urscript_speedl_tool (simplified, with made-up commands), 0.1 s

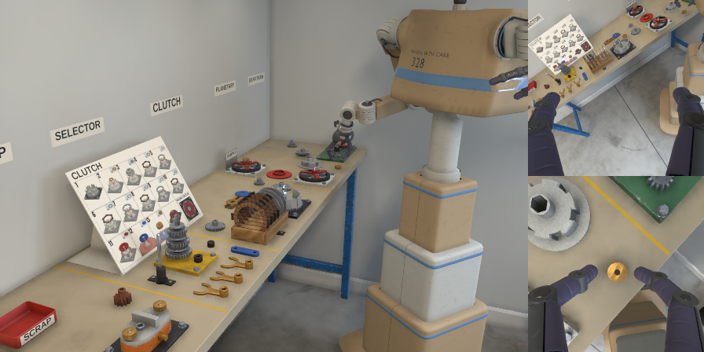R 321 595 2003, -10 93 36, 96 0 28, 41, tips 0 -29 146, 0 29 146. L 575 168 1131, -67 53 52, 73 32 61, 126, tips 0 75 146, 0 -74 147. Base. Camera 1511, 0 32 95, 100 0 0

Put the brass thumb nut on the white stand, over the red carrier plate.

right: speedl(in_tool([-0.009, 0.003, 0.031, 0.00, 0.00, 0.00]), a=5)
right: rq_move(172)
right: set_thumb([0.000, 0.000, 0.000])
right: set_index([0.000, 0.000, 0.000])
left: speedl(in_tool([0.000, 0.000, 0.000, 0.00, 0.00, 0.00]), a=5)
left: rq_move(0)
left: set_thumb([0.000, 0.000, 0.000])
left: set_index([0.000, 0.000, 0.000])
set_base([0.000, 0.000, 0.00])
